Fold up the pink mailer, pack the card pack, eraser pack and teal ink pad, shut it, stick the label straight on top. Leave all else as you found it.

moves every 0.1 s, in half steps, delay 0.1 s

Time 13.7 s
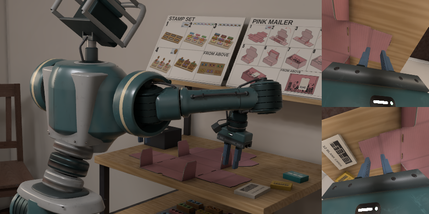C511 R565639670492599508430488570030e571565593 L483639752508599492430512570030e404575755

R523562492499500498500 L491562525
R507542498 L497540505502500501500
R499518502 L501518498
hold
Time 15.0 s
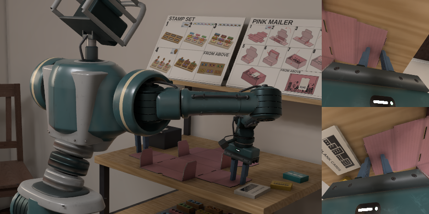C511 R567649670493600507430490571031e571568596 L483650754507600493430509570031e407578755

L505498495
R495496505 L505496495
R494492507 L506492493
R494480509 L506482491
R491470510 L509470490
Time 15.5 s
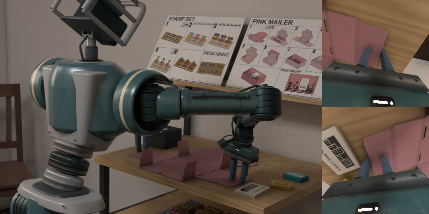C511 R567649670494600506430491571031e571567596 L483649754506600494430509570031e407577755

R484458514 L514458485
R476452521 L522452479
R470456529 L529456470
R464464534 L534464464e531484502
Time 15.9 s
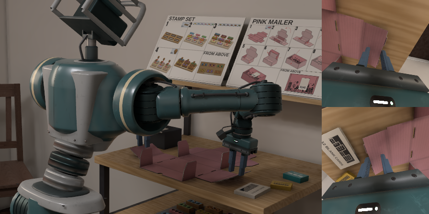C511 R565639672494600506430491571032e571564597 L486640752506600494429509570032e409574755

R459476539 L540476459e537486501
R462490535e497492536 L535490462
R490508508e499496504 L509508490
R521524476 L478524521
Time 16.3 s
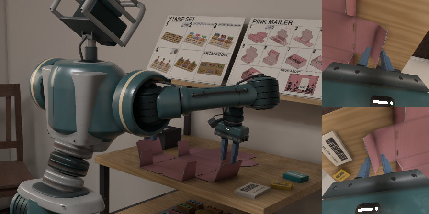C511 R559633678494600507430491571031e570561602 L492633746507600494430509570031e414571755

R534540465 L466540535
R531544469 L469546531
R526536474 L474536526
R520524478501500502513 L480524520498500499513
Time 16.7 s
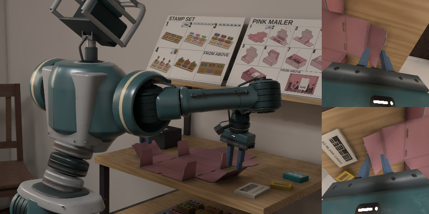C511 R565640671493600507430490571030e571565595 L485641753507600493430510571030e407575755

R511520488503500503500 L489518512497500497500
R503522497505500505500 L497522503495500495500
R499516502 L500516500
L500506500
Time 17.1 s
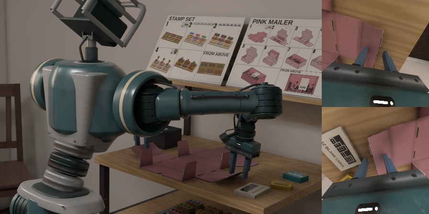C511 R567645669490599509430487570044e571567593 L483645755509599491430513570044e405576755

R500500500
hold
hold
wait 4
R492494508500500500492 L509494490498500499492
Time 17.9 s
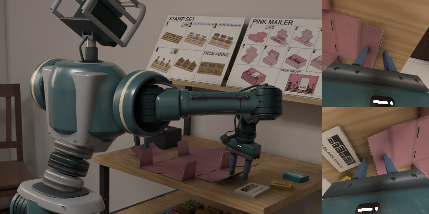C511 R567645669490599510430486570044e571567593 L483645755510599491430513570044e405576755

R483486518 L515488481
R480482520 L517484482
R484484514 L514482485
R483484516 L517482482
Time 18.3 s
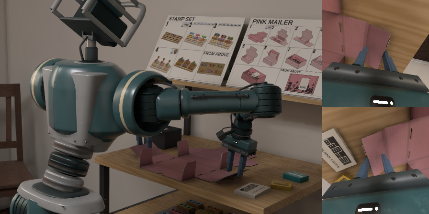C511 R564642673491599509430487571036e571566596 L486642752509599490430513570037e407576755

R477488523500500500494 L523488475500500500493
R477506525497500497500 L525506476503500503500e535496501
R477528523493500494492 L522528479509500506492e539502500
R484546514492500492500 L516544486508500508500e535510499
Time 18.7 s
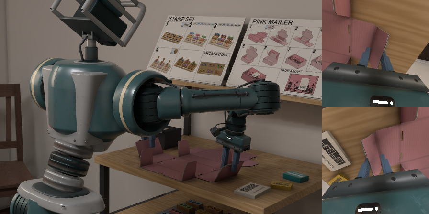C511 R559643677493600507430490571023e571565603 L491643747507600494430509571023e414575755

R492550508494500492492 L508550492506500508492
R497534503 L503534497
R499512502500500500485 L501512498502500501485
R502502501500500500500
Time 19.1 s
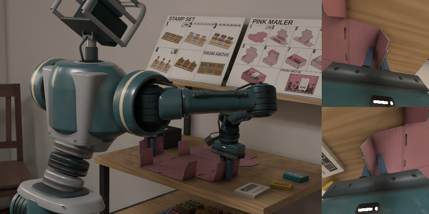C511 R558649679496600504430494571006e570568607 L492649745504600496430505571006e418578755

hold
hold
R502502499 L499502502
R499494502 L502494499
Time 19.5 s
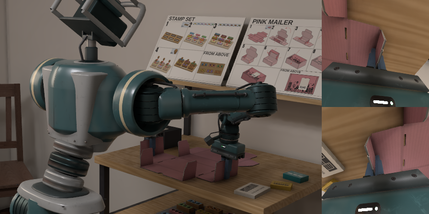C511 R558649679496600504430494571002e570568607 L492649745504600497430505571002e418577755

R495482505e498482506 L506482493
R489462512 L511462488
R481446518 L520446480
R470442527 L529442470
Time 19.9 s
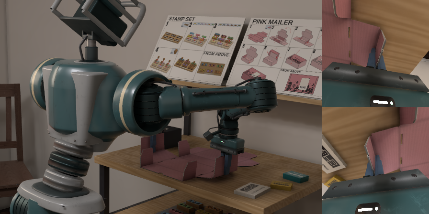C511 R557642680498600503430497571002e570563609 L493642744502600498429503571002e419574755

R462448535 L535448462
R453458545 L543460453
R450472547 L546474452
R467490533 L531490467
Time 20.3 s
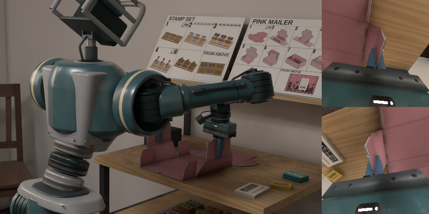C511 R549632688498600503430496571002e568559616 L501632736503600498429504571002e427571754

R489504510503498505500 L509502488495500497500
R512514485512500511500 L486514513487500488500e459506508
R529522468520500520500e519528420 L471522532478500480500
R534530465524500525500e517534405 L466530536475500477500
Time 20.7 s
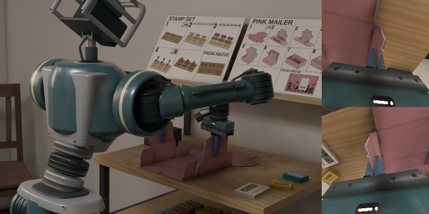C511 R551633686490599511430485570002e570562608 L500633738511599489431515570002e420572755

R530532471524500525534 L471532532477500477534
R519518482514500516500 L480518520485500486500
R511492490505500505500 L491492510
R512454487 L487456511
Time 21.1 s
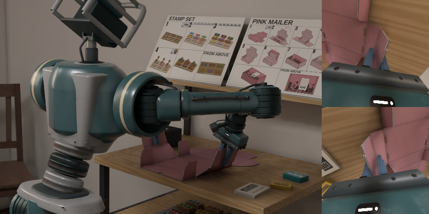C511 R555636682478595522433469567023e571567597 L495636742522595479433530568024e409576755

R518424480 L481424518
R520410478 L478410521
R517416484498500499500 L481416516500504500500
R492448508491500494500e497466518 L495448480507522506500
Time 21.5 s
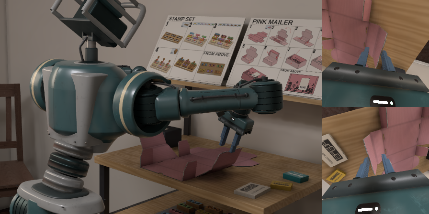C511 R559618678479595522433469568036e570561591 L491619746522595479434530569036e405570755

R466486535487500486500e497466565 L509484442515540512500
R452506547484500483500 L513506427519550513500
R450510547485500486540 L508510430520552511540
R450512547487500488540 L502508445515554506540
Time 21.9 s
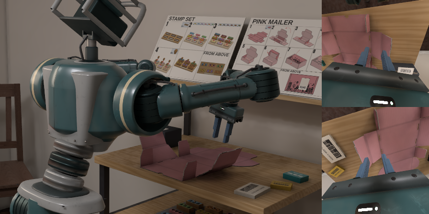C511 R550617686489599512430484570039e569555607 L493617733507599486459515590041e416567755

R450516547490500491540 L498508462510556501539
R450520547492500492540 L491510471506556500500e515496498
R449522544492500492540e474494576 L489510470506554500500
R454526542492500492539 L489510472507554498500
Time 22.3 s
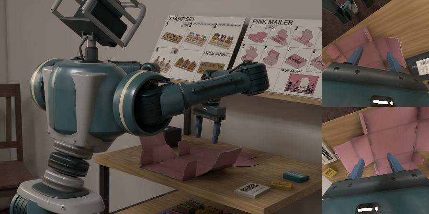C511 R540621696496600504430494571075e564554624 L492619725502600491500509600077e420566755

R456532540493500494500 L489512472507556498500
R462546533495500495500 L489514472506556500500
R473556526497500495500 L490514475506556500500
R481564516 L490516477506556500500
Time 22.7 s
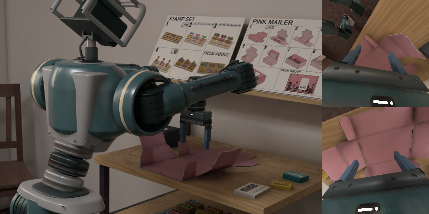C511 R532631704501600499430501571105e559557637 L489622719500600495541504591080e422567755

R489566512500500500500 L491522479507554498500
R494570507 L491538479506544500500
R497570503 L493558480504532499500
R500564500500500500500 L499586487502518499500e509532498
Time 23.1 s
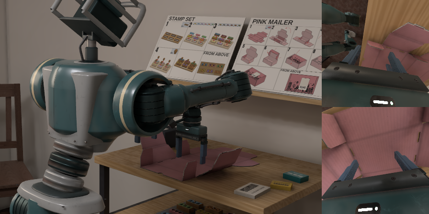C511 R530646705501600499429501571105e557566641 L488630715500600500569500572080e424571755

R500554500 L501600498
R500532500 L501566502
L501524502
hold
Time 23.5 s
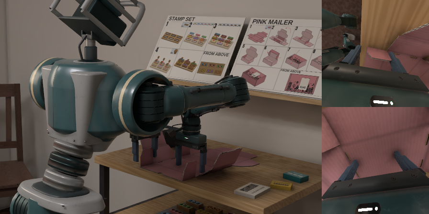C511 R530649705501600500430501571104e557568641 L487644714500600501571499570080e425577754

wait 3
L503500503
hold
L503502505
hold
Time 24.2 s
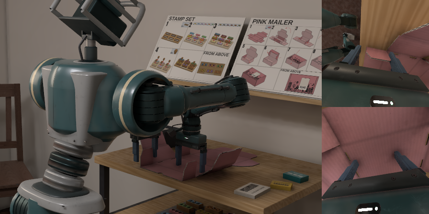C511 R530649705501600500430501571104e557568641 L487644714501600501571499570080e425577754

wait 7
L502502501
hold
hold
hold
L517504515
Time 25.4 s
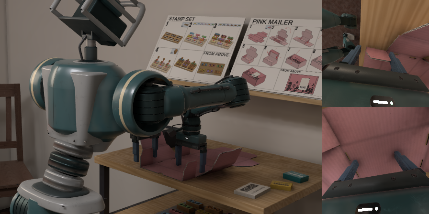C511 R530649705501600500430501571104e557568641 L488644714501600501571499570080e425577754

L529504524
L522502518
L512498509
L513484514
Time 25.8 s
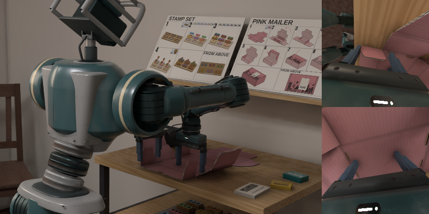C511 R530649705501600500430501571104e557568641 L491644717500600500571500570080e427577754

L520468520
L529460530
L540462537
L546472545501500498500
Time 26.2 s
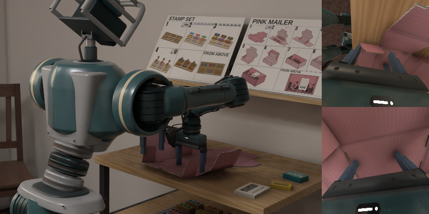C511 R530649706501600500430501572104e557568642 L496636722500600500571500570080e429574754

L547486548
L544498545
L541506540
L527508524
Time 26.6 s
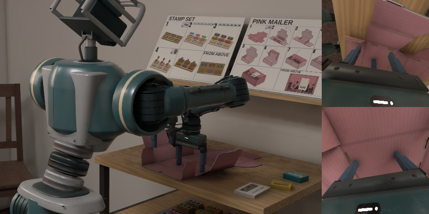C511 R530649706501600500430501572104e557568642 L505635731500600500571500570080e434574752

L513502514500500500500
L524478525497500505500
L545458543491500510530e543474486
L558466555486500513500
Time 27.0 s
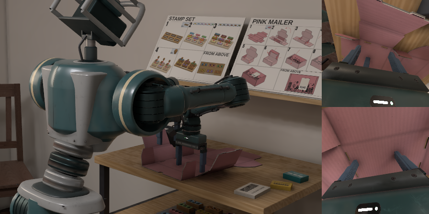C511 R530649706501600500430501572104e557568642 L511630737497600497571505570083e440571751

L559490557486500513500
L545526543489500512500
L524556525494500509500
L504554507497500503500
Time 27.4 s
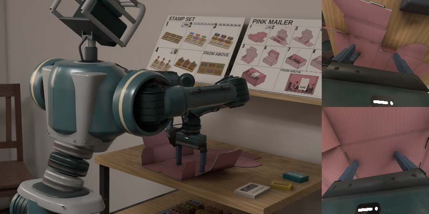C511 R530649706501600500430501572104e557568642 L520632746488599488570517569108e453573744

L489538493
L476524479
L462506463
L449496449e469496517
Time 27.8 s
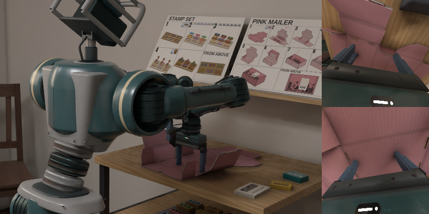C511 R530649706501600500430501571104e557568642 L518631743493599491570511570110e447573747

L444500446e467492516
Re497510503 L444510446e470504513
L445518448e472510511
L447528451
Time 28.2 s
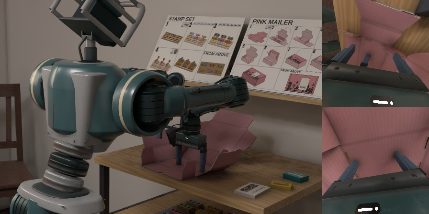C511 R530649706501600500430501571104e557568642 L508629733492599491571513570110e439571751

L452534454
L468528471
hold
L497510497497500505500
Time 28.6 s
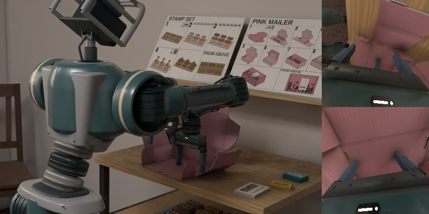C511 R530649706501600500430501571104e557568642 L502632726490599489570515569109e435573752

hold
hold
hold
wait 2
R499530496 L515492521499506502500
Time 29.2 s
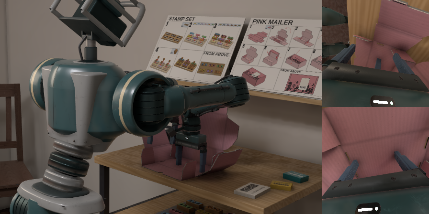C511 R530649706501600500430501571104e557568642 L502632726489599489570516569109e436573752

R499532496496498499500 L533476540500512500500
R499534496 L547470550503508497500
R499536496494498498500 L542470544505504495470
R499538496 L500474506508500492500
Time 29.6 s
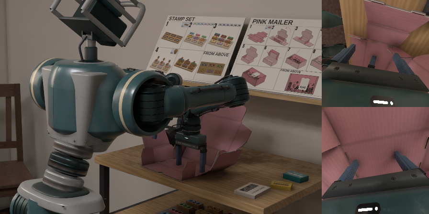C511 R530649706501600500430501571104e557568642 L509626734490599491574513566110e441570750

R499540496495498497500 L453484465509500490500e445484519
L426498443509500490500e430486521
L423514438506500491500
L434542445503500495500
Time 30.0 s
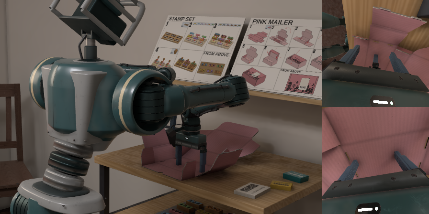C511 R530649706502600500430501571104e557568642 L498623726498600498575503566080e429568754

L449566460503500497500
L472590480
L493598496
L501568502
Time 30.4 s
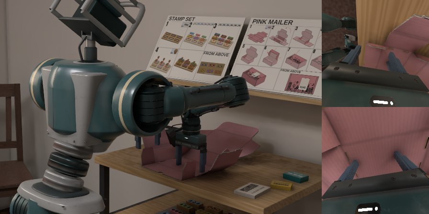C511 R530649706502600500430501571104e557568642 L489638718500600501575500566080e425577754

L503524503
hold
hold
hold
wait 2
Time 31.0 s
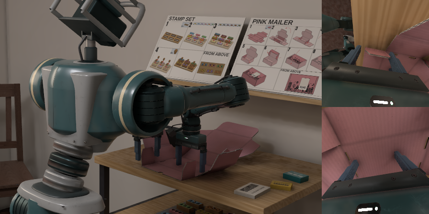C511 R530649706502600500430501571104e557568642 L489644718500600500575500566080e425578754

L513504512
L524506521
L521504516
L512498509
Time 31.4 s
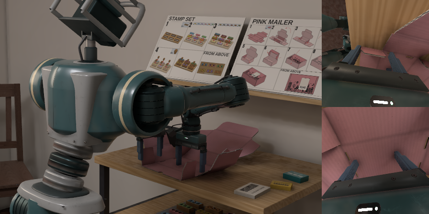C511 R530649706502600500430501571104e557568642 L492644720499600500575501566080e427578754

L515484514501498498500
L520474520e504480501
L526470526e508476500
L531472531
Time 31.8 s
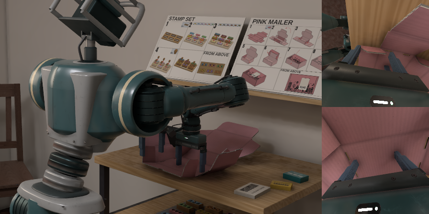C511 R530649706502600500430501572104e556568642 L494639722499600499575501566081e428575754

L536478534
L536484534
R500542494492498498500 L528496526
L514506516
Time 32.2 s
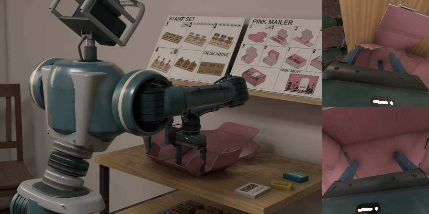C511 R530649706502600500430501572104e556568642 L499634726499600499575502566081e431573753

hold
hold
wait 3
L519508522503502497495
L531506531
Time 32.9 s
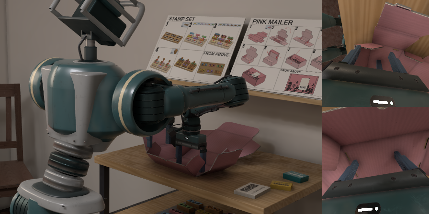C511 R530649706502600500430501572104e556568642 L501633727499600499575502566080e431573753

L535510534
L531518531501500496496
L528522528
L523526523
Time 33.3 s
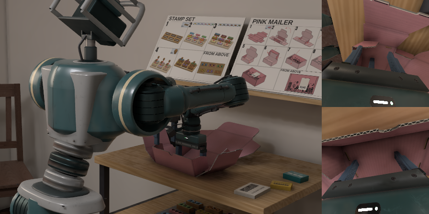C511 R530649706502600500430501572104e556568642 L507633733500600499575501566072e435573752

L515524514502502499500
L508516508
L515492514499500502500
L528466526495500505537
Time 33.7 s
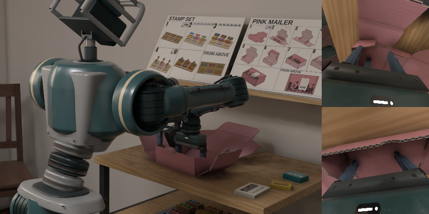C511 R530649706502600500430501572104e556568642 L509632735498600499576502565072e438573751

L542458536491500510500
L546472537488500515500
L538502529488500513500
L522528518491500510500
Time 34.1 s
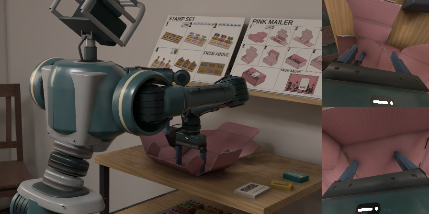C511 R530649706501600500430501572104e556568642 L518626742489599491575514565104e449571746

L507536506
L493528494e493504504
L476512481
L461504469
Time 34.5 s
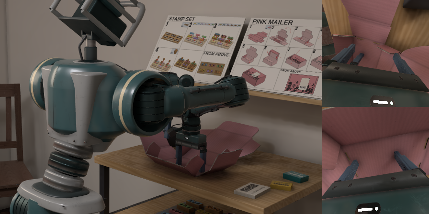C511 R530649706502600500430501572104e556568642 L516630740488599490575515565110e449572747

L452506461
L452514461
L454522461
L458528464
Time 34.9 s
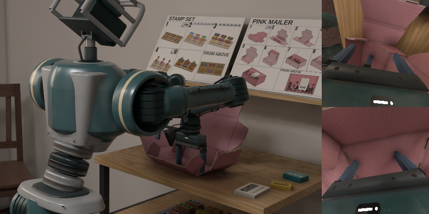C511 R530649706502600500430501572104e556568642 L507630732489599491575514565109e440572751

L473526478
hold
hold
L499512502
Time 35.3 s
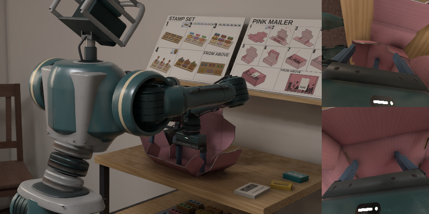C511 R530649706502600500430501572104e556568642 L504632729489599490575515564109e438573751

hold
hold
hold
hold
L499514510497512505489
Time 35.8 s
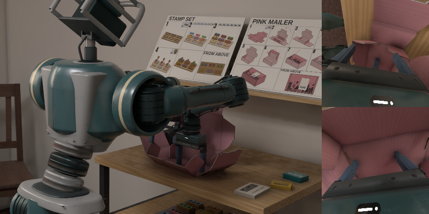C511 R530649706502600500430501572104e556568642 L504632729489599490575515564109e438574751

L500516516494524507500e507496498
L500520515498520501500e500496500
L502520509501508496496e493504502
L511520507497502497500
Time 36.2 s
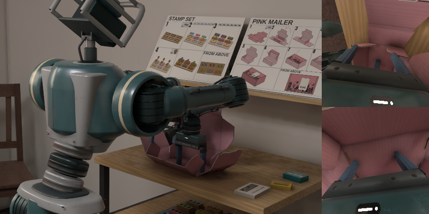C511 R530649706502600500430501572104e556568642 L504632731489599492582514555093e437572751

L519518507490498499484
L525522507488496499500
L523526506489496495477
L523530506494494490500
